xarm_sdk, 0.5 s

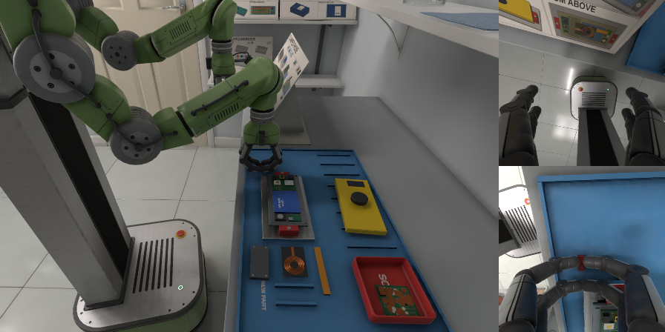R 437 -116 15, -1 -6 -100, 97 -22 0, 4, tips 19 -10 131, 18 10 131, -18 6 129, -18 -6 129. L 372 122 125, 0 0 -100, 0 -100 0, 126, tips 18 74 147, 18 -74 147, -18 -74 147, -18 74 147. Base. Camera 288 -692 465, 16 79 -59, 98 -20 0
right.set_servo_cartesian([437.1, -115.8, 14.6, 179.9, 3.5, 77.1])
right.set_gripper_position(30)
right.move_thumb(18.7, -10.3, 130.6)
right.move_index(18.4, 10.0, 130.8)
right.move_middle(-18.4, 6.1, 129.0)
right.move_ring(-18.4, -5.8, 129.1)
left.set_servo_cartesian([372.2, 122.2, 125.0, -180.0, 0.1, 0.0])
left.set_gripper_position(850)
left.move_thumb(18.4, 74.0, 146.6)
left.move_index(18.4, -74.1, 146.5)
left.move_middle(-18.4, -74.1, 146.5)
left.move_ring(-18.4, 74.1, 146.5)
base.move(0.0, 0.0, 0.0)

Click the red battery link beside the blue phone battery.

right.set_servo_cartesian([442.0, -161.7, 48.4, 179.9, 7.0, 77.1])
right.set_gripper_position(0)
right.move_thumb(18.6, -3.4, 126.0)
right.move_index(18.4, -1.0, 124.6)
right.move_middle(-18.4, -1.2, 124.1)
right.move_ring(-18.4, 1.3, 124.1)
left.set_servo_cartesian([372.2, 122.2, 125.0, -179.9, 0.1, 0.0])
base.move(0.1, 0.0, 0.0)
